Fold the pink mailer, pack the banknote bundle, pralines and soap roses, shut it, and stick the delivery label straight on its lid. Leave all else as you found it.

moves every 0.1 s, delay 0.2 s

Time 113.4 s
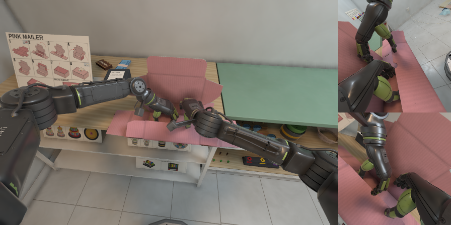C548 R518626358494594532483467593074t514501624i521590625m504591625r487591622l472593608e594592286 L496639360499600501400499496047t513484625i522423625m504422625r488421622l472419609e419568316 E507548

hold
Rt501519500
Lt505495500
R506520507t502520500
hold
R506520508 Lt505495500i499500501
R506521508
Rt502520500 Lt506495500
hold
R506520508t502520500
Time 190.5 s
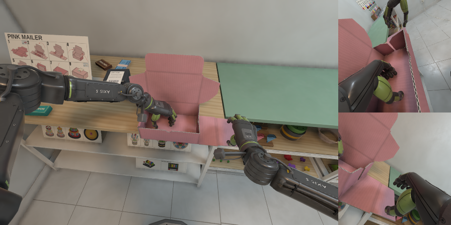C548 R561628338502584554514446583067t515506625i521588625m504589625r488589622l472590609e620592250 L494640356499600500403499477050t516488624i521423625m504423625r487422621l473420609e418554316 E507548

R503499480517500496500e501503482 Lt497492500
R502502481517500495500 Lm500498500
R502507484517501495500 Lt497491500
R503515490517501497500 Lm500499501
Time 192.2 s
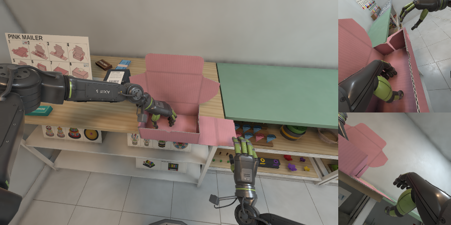C548 R564638326511540591505409540068t515505624i521588625m504588625r488589622l472590609e615603241 L494640357499600500403499477049t516486625i522423625m504421625r487422621l473420609e418554316 E507548

R499500501e501490521
Re500490521 Li499500500
Re499490522
Re498490521 Lt496489499
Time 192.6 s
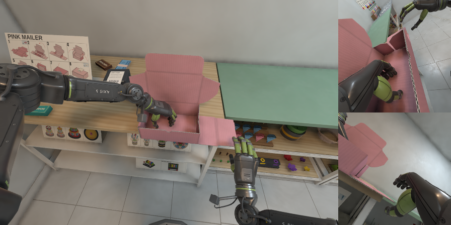C548 R564638326511540591505409540068t515505624i521588625m504588625r488589622l472590609e616598250 L494640356499600500403499477047t515484624i521423625m504421625r487422621l473420609e418554316 E507548

Lm499502501
hold
hold
hold
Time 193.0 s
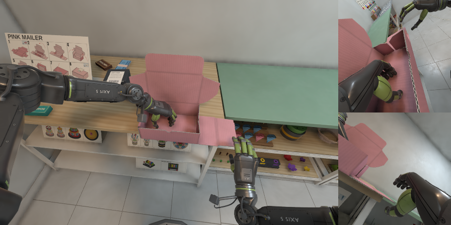C548 R564638326511540591505409540068t515505624i521588625m504588625r488589622l472590609e615595257 L494640356499600500403499477047t515484624i521423625m504421625r487422621l473420609e418554316 E507548

hold
R500500512 Lt497488498
R500500522 Lm500502500
R501499525e496497512
R503497523t500496500i500504500m500504500r500504500l500503499 Lt499490499
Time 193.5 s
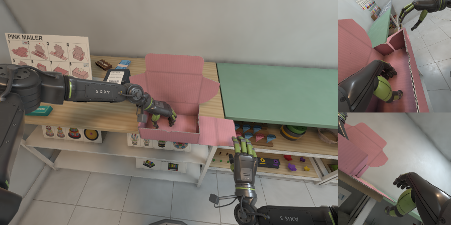C548 R564638328511541591505409540068t515505624i521588625m504588625r488589622l472590609e615595258 L494640356499600500403499477047t514484624i521423625m503422625r487422621l473420609e418554316 E507548

R503490516
R502482508500498501500t500497500m500503500r500503500 Lt499491499i501500500m501501500
R501476503500496502500
R498472502500495502500
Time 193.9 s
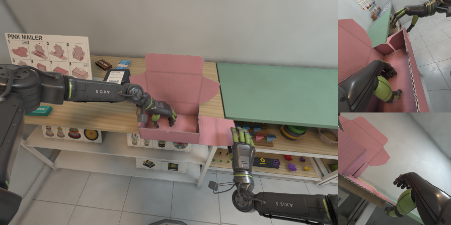C548 R565636336511541591505409540073t515503624i521591625m504591625r488592622l472592608e614593261 L494640356499600500403499477045t514483624i521423625m504422625r487422621l473420609e418554316 E507548

R494465502500494503500e513479498 Lt499492500
R489459503500493504500e513477499
R483458504498494504500e509480501 Lt499493500m499501501
R477461506496496504500
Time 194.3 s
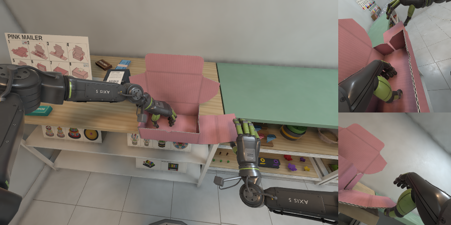C548 R564624337503541591505409541076t515501624i521592625m504592625r488592622l472593608e620585260 L494640356499600500403499477045t514482624i521422625m505422625r487422621l473420609e417554316 E507548

R472466507495499505500t500502500 Li499500501
R470471507494502506500 Lt499493500
R470477507493507507500e480507529 Lt499494499
R471484507492510507500t501502501e472511534 Lt500494499
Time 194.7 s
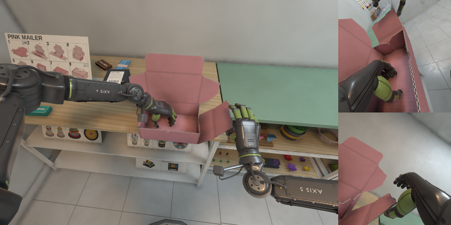C548 R554608340495546589509412546076t515501624i521592625m504592625r488592622l472593608e621580263 L494640356499600500403499477045t514483624i521423625m504423625r487422621l473420609e418554316 E507548

R474498508490510507500e469515530 Li500499499
R480513507490509507500e472517521
R487526505491505505500e481515510 Lm500499500
R492531505493499502500e492511501 Lt500495500
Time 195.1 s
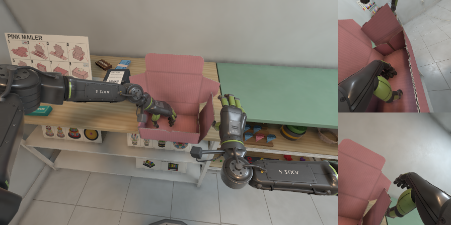C548 R543601342500556583524419554075t514503625i521592625m504592625r488592622l472593608e611584275 L494640356500600500403500477045t514483624i521423626m504423626r487422621l473420609e417554316 E507548

R493529504495491499500t502499500e504502495
R493523504497485497500t502498499e512493493
R494514504499482496500 Lt500496500
R495508504500481496500t502497499 Lt500496501
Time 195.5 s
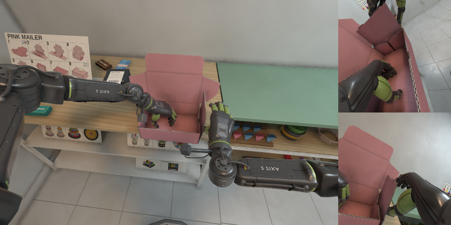C548 R538614344497565576526427563073t514504625i521592625m504592625r488592622l472593608e607588277 L494640356499600500403499477045t515483624i521422625m504423625r487422621l473420609e418554316 E507548

R495504503500481497500 Lm499499501
R495501502501481497500 Li500500501
R495500502501481497500t499500500e514483493 Lt500497500
R495500502501481497500t499495500i501504500m500505500r500505500l500505498e512483494
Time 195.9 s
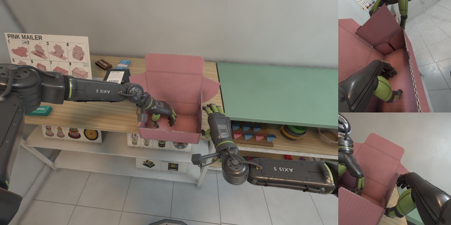C548 R535618345480566573504426568076t516502624i521592625m504592625r488592622l472593608e613582273 L494640356499600500403499477045t515483624i521422625m504423625r487422621l473420609e418554316 E507548

R494500502501481497500i501506500m500506500r500506500e509486495 Lt500497500m500498500
R494501503500481497500i502506500 Lt500497500
R494501503498481497500i502504500
R493500503495481498500t500502501i501501500r500498500l500499501 Li500500499
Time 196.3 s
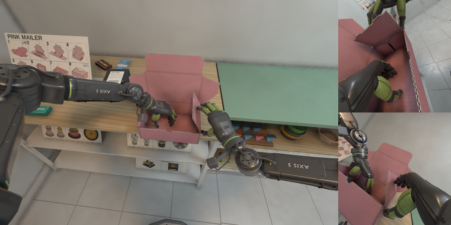C548 R532619346464566566482426564083t515498624i520596625m504596626r488596622l472597606e618576270 L494640357499600500403499477046t515483625i521422626m504423625r487422621l473420609e417554316 E507548

R492501504493482497500i501497500m500498500 Lt500498500
R492503504492484495500t500504501i501498501m500499500 Lm500501500
R492504503490488491500t501513501i501494501m500497500
R491505502488491488500t501526500i500488502m500495500r500497500l500498501
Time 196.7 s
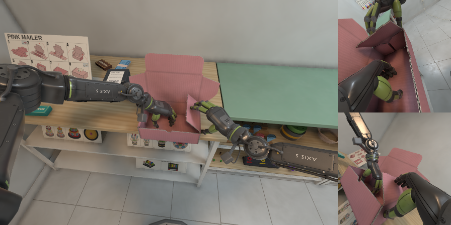C548 R529619347450571550462430561087t515497624i520599625m504597625r488596622l472597606e620573269 L494640357499600500403499477047t515483624i521423625m504422625r487422621l473420609e417554316 E507548

R490505502488492487500t501519500i500490501m500496500
R490506503488494486500t502511501i500496501m500498500r500497500l500497501 Li500500501
R491506504488497485500t503503501i501502500m500502500 Lm501500501
R492507503489499484500m500502500
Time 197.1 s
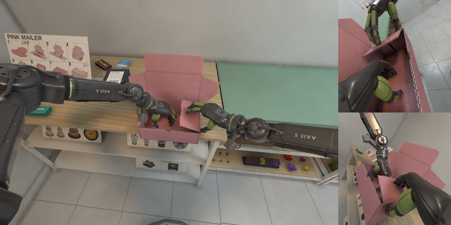C548 R527622347456585529443448564074t512504625i520592626m504593625r488594622l472595607e616561278 L494640357498600500403499477047t515484624i521422625m504422625r487422621l473420609e417554316 E507548

R493509503490498484500
R495509503490496484500t504505500
R498509504492493485500
R499509504494489487500t503507500i500499500m500499500r500499500
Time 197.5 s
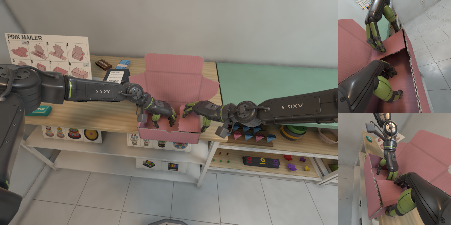C548 R526625348475596513431473568077t511502625i521593626m504595625r488593622l472593607e601538291 L494640357499600500403499477047t515484624i521422626m504422626r487422621l473420609e417554316 E507548

R499509505495487488500t502509500i500497500m500498500r500498500l500499501
R500509505495487488500t501509500i500496500m500497500r500496500l500498501e482505510 Li499500499
R501510503495487491500m500497500r500498500
R502510502495488495500t500503500i500498499m500497500l500497501 Lt499497500
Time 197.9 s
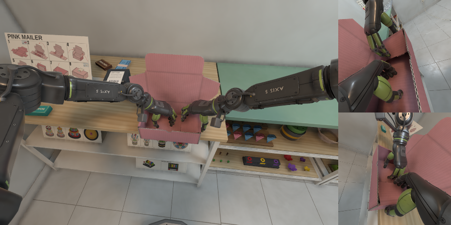C548 R527628349494600501419495558072t515507625i521592626m504594625r488593621l472593608e590531297 L494640357499600500403499477047t515484624i521422626m504422626r487422621l473420609e418554316 E507548

R503511500495489502500t500503500i500498499m500496500r500498500l500496501 Lm499500500
R505511499495491508500t500503500i500498500m500496500l500496501 Lt498498500i500500501
R507512497495493511500t500504500i500497500m500495500l500496500 Lm499501500
R508511497497494511500t500504500i500497500m500496500l500497500
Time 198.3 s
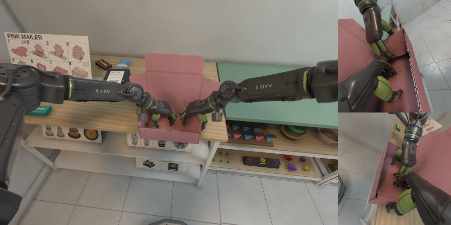C548 R528632350502600494409504542064t515511625i521589626m504591625r488591621l472590609e589539299 L494639356499600500403499477047t516483624i520422625m505422625r487422621l473420609e418554315 E507548

R509507497502496506500i500497500m500496500r500498501 Li501500500
R509502496507499500500t500504499i500497500m500496500
R506499497i500496500m500495500r500499500 Lt498498500
R503498499502501499500t500504499
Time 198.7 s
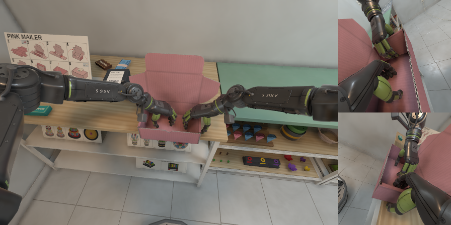C548 R530636348489599490406493533056t515516625i521585626m504587625r488590621l472587609e596552296 L494639356499600500403499477047t515484624i521423626m504422625r487422621l473420609e417554315 E507548

Rt500504500i500496500m500494500 Lm500501500
Rt500505499i500496499m500494499r500499500
Rt500506499i500495499m500493499 Lt498499501
Rt500507499i500495499m500493499r500498500
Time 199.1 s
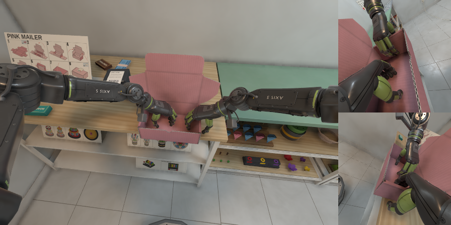C548 R532636348491599495406493533048t516520624i521582626m504585626r488589621l472586609e598551295 L494639356499600500403499477047t515484624i521422625m504422625r487422621l473420609e418554315 E507548

Rt500506499i500495499m500493499
Rt500507499i500494500m500493499r500498500
Rt500507499i500494500m500493499r500498500
Rt500507499i500494500m500493499r500498500l500499500
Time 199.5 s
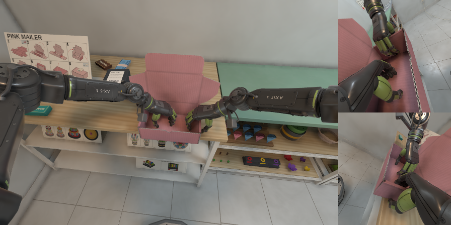C548 R532636348491599495406493533036t516528623i521576625m504580625r488587621l472585609e598551295 L494639356499600500403499477046t515483625i521422625m504423625r487422621l473420609e418553315 E507548

Rt501507498i500493499m500493499r500498500 Lt497500500
Rt501509498i500493499m500493499r500498500
Rt501510497i500493499m500493499r500497500l500499500 Lm501500500
Rt501511497i499492499m500492499 Li499500500
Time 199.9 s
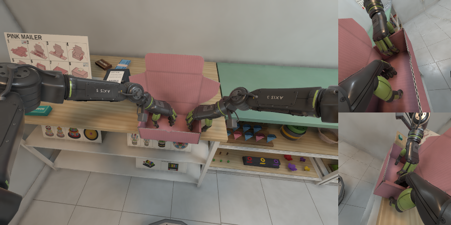C548 R532636348491599495406493533026t516533622i521572625m504576625r488585621l472584609e598551295 L494639356499600500403499477046t515483625i521422625m504423625r487422621l473420609e418553315 E507548

Rt501513496i499492498m500492498r500497500 Lt497500500m501499500
Rt501514495i499491498m500491498r500497500l500499500 Lm500499500
R500500500t502516495i500490498r500497500
Rt502517494m501490498r500497500
R501500500t502518494i500489498r500497500l500499500
R503500500t502519493i500488497m500489498r500497500
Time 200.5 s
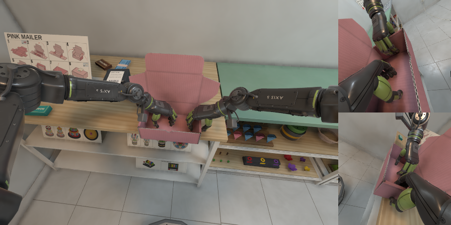C548 R532636348491599495406493533024t515533622i521570625m504574625r488580622l473582609e598551295 L494639356499600500403499477047t515484624i521423625m505422625r487422621l473420609e418553315 E507548

R503501501t502520492i499487496m500489497r500496500l500499500 Li501500500m499499500
Rt502521492i499486496m500487497l500499500 Lt498501500
hold
Rt503523490i500485496m500487496r500496499l500499500
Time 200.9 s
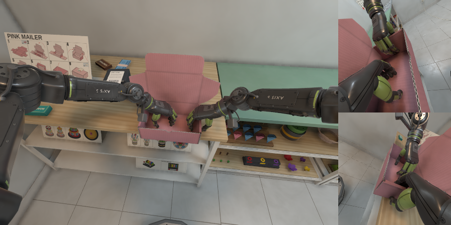C548 R532636348491599495406493533023t516534622i521570625m504574626r488578622l473582609e599551295 L494639356499600500403499477047t515483624i521422625m504422625r487422621l473420609e418554316 E507548

hold
Rt503524489i499485496m500488496r500496499l500498500
R501500500t502525489i499486496 Lm500500501
hold
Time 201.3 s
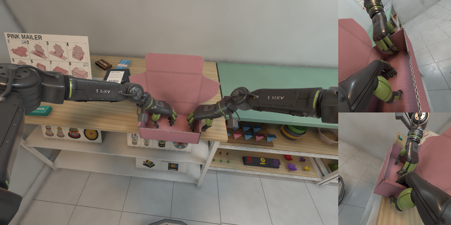C548 R533636348491599495406493533017t517536622i521566624m504570625r488575621l473581609e599551295 L494639356499600500403499477047t515484624i521423625m504422625r487422621l473420609e418554316 E507548

Rt502526488i500486496m501489497r500497500l500498500
Rt502526487i500486495m501489497
Rt502527486i499485495m501489497r500497500l500498500
Rt502528485m500489497r500497500l500498500 Lm501499501
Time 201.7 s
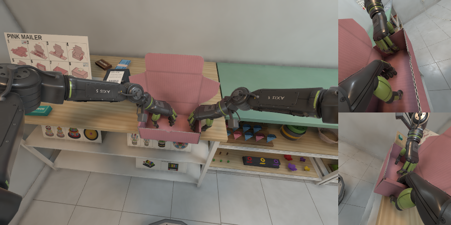C548 R533636348491599495406493533012t517539622i521563624m504567624r488572621l473579609e599551295 L494639356499600500403499477047t515485624i521423625m504422625r487422621l473420609e418554315 E507548

Rt502529484i499486495r500496500l500497500 Lt498500501i500499501
Rt502530483i500486495
Rt502531483m501491497r500496500l500497500
Rt502532482i500487495r500496499l500497500 Li499498500
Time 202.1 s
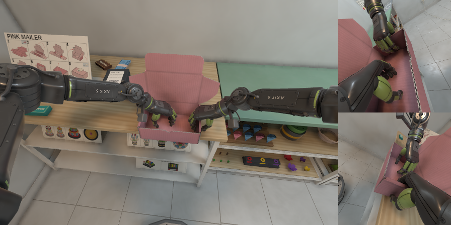C548 R533637348492600495406494532007t517540621i520560623m503564624r488568621l473577609e599551295 L494639357499600500403499477047t515485624i521423626m504423625r487422621l473420609e417554315 E507548

Rt503533481i499487495m501492497r500496499l500496500
R498501501498501502500t503534480i499486495m500491497r500496499 Lm500499500
R498504502495501503500
R498507502492501504500l500497500
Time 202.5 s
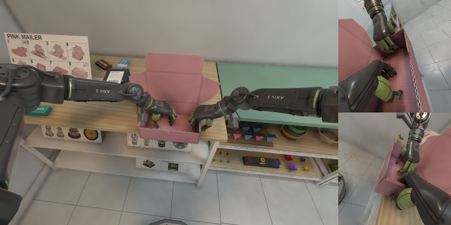C548 R533637348492600495405494532005t517541621i521559623m504562624r488566621l473575609e598551295 L494639357499600500403499477047t515484625i521422626m504422626r487422621l473420609e417554316 E507548

R499510502491501504500l499497500
R499513503490502504500t505534480i500484493m501490496r500496499
R499516503488502504500l498497501
R500518502489503504500i499485493l498496501 Lt501501501i501500500
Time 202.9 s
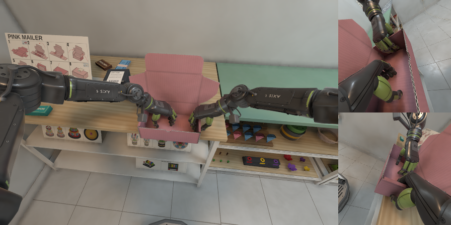C548 R533637349489599488405493530005t516540622i520558623m503561624r488565620l474574608e597554297 L494639357499600500403499477047t513484624i520422626m504422626r487422621l473420609e418554317 E507548

R500521501t504534481i498487494m501493497
R501522501492504502500t503533482r500498500l499497500 Lt502502501
Rt503533483i500488495 Lt503503501i500501500m500501500
Rt503532483
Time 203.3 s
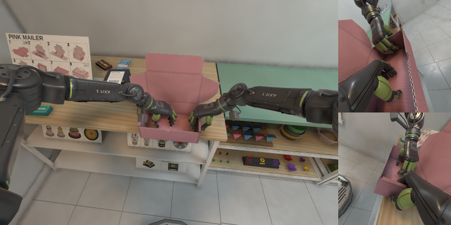C548 R533637350488598484405493529005t517538622i520556623m504559623r488563620l474573609e595557299 L494639357499600501403499477046t512482625i521421626m504421626r487422621l473420609e418554317 E507548

Ri500489495r500498500l498498500 Lt505504500
R501521500m500494498 Lt505504500
Rt503531484 Lt506504500
Rr500497500 L497512499499500499500
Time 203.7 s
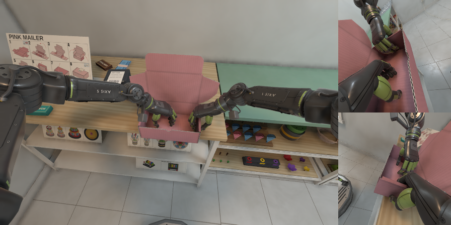C548 R533637350488598484404493529005t517538622i521556623m505559623r488562620l474572609e594557299 L494639358499600501403499477046t512483624i521422626m504422626r487422621l473420609e418554318 E507548

R501517501l499498500 L497510502t506503501
R501511503r500497499 L497508507
R502509508r500496499 L499507512t506504501
R502509516l498498500 L500507515
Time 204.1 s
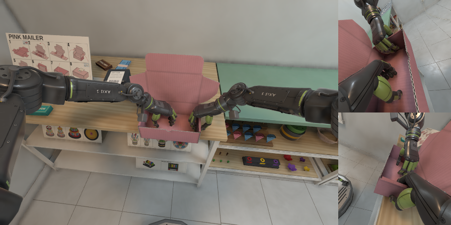C548 R533637350488598483404494529005t518538622i521556623m505559624r488562621l474572609e594557299 L494639358499600501403499477046t515484624i521422626m504423626r487422621l473420609e418555317 E507548

R504509521t502531484 L500507516t501502501
R505510522l499498500 L501507516t501502500
R505510521l499498500 L501507515t501502500
R504509519t502529485i499490495m500495497 L501507514
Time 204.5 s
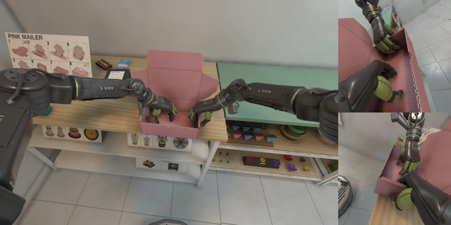C548 R533637355488597481405494529005t517538622i521556623m505559624r487562621l473571609e591558300 L495639364499600500403499477047t516484625i521422626m504423626r487422621l473420609e421557317 E507548

R504506514t501515495i499495498m500497499r500498500l500499500 L500508510
R504500508t499499500i500499500m500500501r500501500l500501500 L500510503
R504490503t499497500i500502500m500502500r500503500l500503500
R504479502t500496500i501504500m500504500r500505500l499505500 L499511497
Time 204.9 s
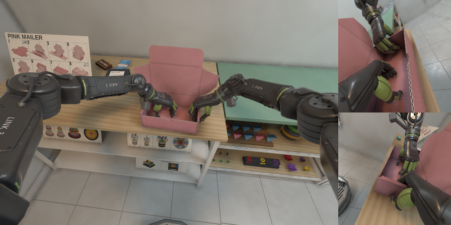C548 R534636362487597480405494530006t518538622i521557623m505559624r487562621l474571608e583563302 L495639370500600500403500477048t515485624i521423626m504423626r487422621l473420609e425560318 E507548

R503465501t499486501i500513501m500512500r500510500l499512500 Lt502500501m499499500
R501457498t499485501i500517501m500512500r500509500l500508501 Li500499500
R503455498502502502500t498484501i500517501m500515500r500512500l500509500 Lt501498501
R508458499505503504500t499479501i500521501m500520501r500516501l500511499 Lt501498500i500498500m500499500
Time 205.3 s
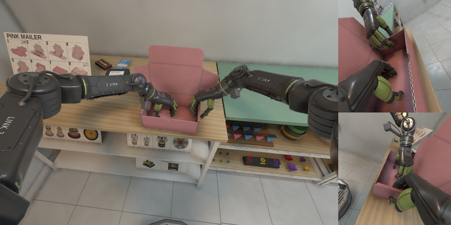C548 R534626362486596478406494533023t517529623i521566624m505568624r487570621l473580609e585557301 L495639370499600500403499477049t516487624i521424625m504423625r487422621l473420609e425560317 E507548

R514462499509505507500t499471501i500526501m500527501r500526500l500518495 L498511496t501498500
R518466499512507508500i500517501l500514496 Lt501497500
R520470499514508509500i500510499r500514499l500507497
R520471499514508509500l499502499
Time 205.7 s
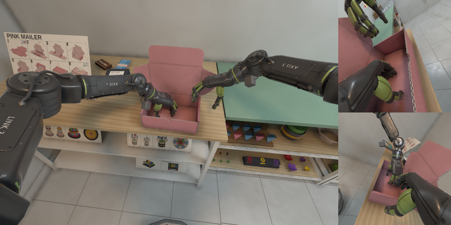C548 R539608362478597489409483537080t515501625i521596627m505594626r487593622l473596606e596546296 L495639370499600500403499477049t516486624i521423625m504422625r487422621l473420609e425560317 E507548

R520473499513508509500 Lt501496500m501500500
R518473500513507509500 Lt500496500
R512481499509505506500
R505492499504502502500 Lt500495500i499498500
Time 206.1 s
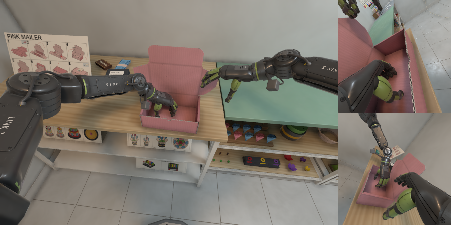C548 R547596363465593513417463542093t515493624i521600625m505601625r487601622l472598605e611544284 L495639370499600500403499477049t516486624i521423625m504422625r487422621l473420609e425560317 E507548

hold
Li500498500
Rl500502499 Lt500494500m500501500
hold
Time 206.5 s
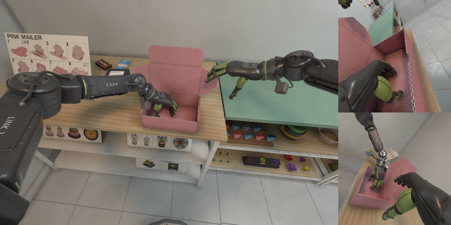C548 R549593363463591520420458542093t515493624i521601625m505601625r487601622l472599605e616545279 L495639370499600500403499477049t515486624i521422625m505422625r487422621l473420609e425560317 E507548

Li500499500
R499500499 Lt500493500m499501500
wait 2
Lt500493500m500501501
R499500499 L498511495 B501500500
R499500496 L498511492t500492500 B504500500
R498500493 L498511489i501501500 B507500500
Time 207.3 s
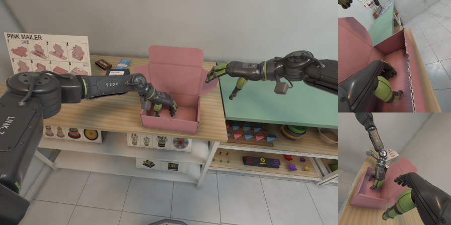C548 R549593363463591519420458542093t515493624i521601625m505601625r487601622l472600604e616545279 L495639370499600500403499477049t515486625i521422625m504423625r487422621l473420609e425560317 E507548

R498499491 L498511487i500501500 B510500500
R498499489 L497511484i500501500 B512500500
R499499487 L497511483t500491499 B513500500
R498500487 L497511483 B513500500
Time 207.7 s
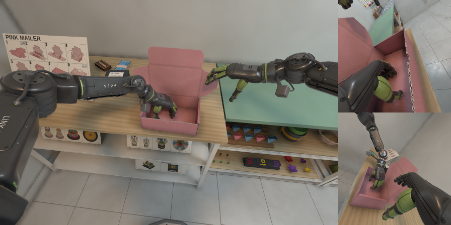C548 R548593359463591519420458542093t515493624i521601625m505601625r487601622l472600604e617545277 L495639367499600500403499477048t515486625i521422625m504423626r487422621l473420609e423559317 E507548

R498500488 L497511484m500499500 B512500500
R498499490 L497511486 B510500500
R499499492 L497511489t500490499 B507500500
L498511492 B504500500
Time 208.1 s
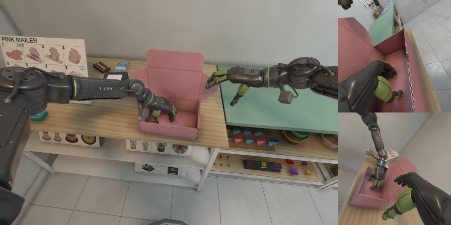C548 R547593354463591519420458542093t515493624i521601625m505601625r487601622l472600604e620544273 L494639361499600500403499477048t515486624i521422625m504423625r487422621l473420609e420556315 E507548

R499499498 Lt499490499
hold
hold
Lt500490499
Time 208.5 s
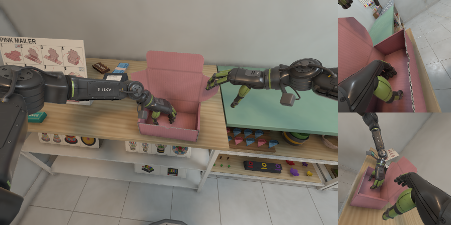C548 R547593352463591519420458542093t515493624i521601625m505601625r487601622l472600604e621543272 L494639360499600500403499477048t515485624i521422625m504422625r487422621l473420609e419555316 E507548

Li500501500
Lm500501500
Lt500489499
Li500502500
hold
Li501502501
R501495505499501503500t500503501i500498501m499499500r500499500 L499503499500500500500t500489500
R503488514497502510500t500509502i499495501m499498500 L498508498500500499500
R504483521496503515500t500503501i500498500m500499500 L498511497t500500501
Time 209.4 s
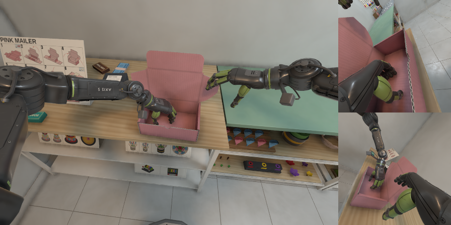C548 R547593353463591519420458542093t515493624i521601625m505601625r487601622l472600604e621543272 L494639360499600500403499477048t515485624i521422625m504422625r487422621l473420609e419555316 E507548

R504482523495503516500t500509501i500495500m500497500 L497512496500501500500t500506500
R504482525494503517500t500515501i500493501m500495500 Lt499508500i499500499
R504482527494503517500t500495498i500503499m500501500 Lt499509500
R498483526495503516500t500492498i500502499m500499500r500498500l500498501 Lt500510501i499498500
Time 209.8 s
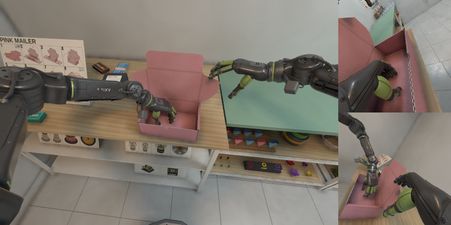C548 R548586360447583516430446548085t515499626i521597626m504599625r487601622l472600604e619549275 L494639360500600501403500476038t515476624i522424626m504423625r487422621l473420609e418556316 E507548

R487485525497503514500t500489498i500505499m500501500 Lt500511502
R475489520499502510500t500496499 Lt500511502i499497500m500499500
R463495513502501504500 Lt500512502
R457499508504500499500 Lt500513502i500497500
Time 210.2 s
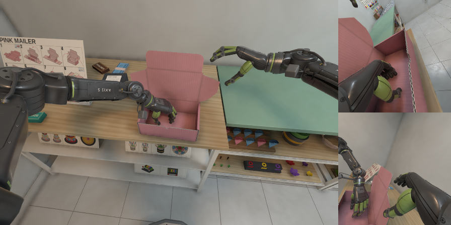C548 R547579372429569513447435555085t515497625i521597626m504597625r487599621l472599605e612554283 L494639360500600500403500476039t515478623i521425625m504423625r487422621l473420609e418556315 E507548

R455501506505500498500 Lt499514501
R462500504507500497500t500504501i500499500m500499500r500498500l500499500 Lt499515501i501500500
R473500501511500497500t500512502i500495501m500497500 Lt499516501
R484500498514500496500t500505501i500499500m500499500 Lt499517501
